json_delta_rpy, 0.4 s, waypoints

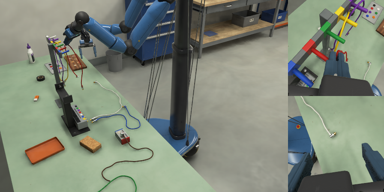R 535 -241 185, -2 57 -82, 100 4 0, 94. L 659 119 448, 47 -49 -73, -72 -69 0, 3. Base. Camera 588 1715 1056, -20 -81 -54, -97 25 -2

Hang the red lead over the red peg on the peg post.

{"right": {"position": {"x": -0.3, "y": 0.0, "z": 0.2}}, "left": {"position": {"x": 29.1, "y": 8.5, "z": -4.2}, "rotation": {"roll": 0.0, "pitch": 0.2, "yaw": -10.6}, "grip": 0.00}, "base": {"forward": -0.1, "left": -0.1, "turn_left": 0.0}}
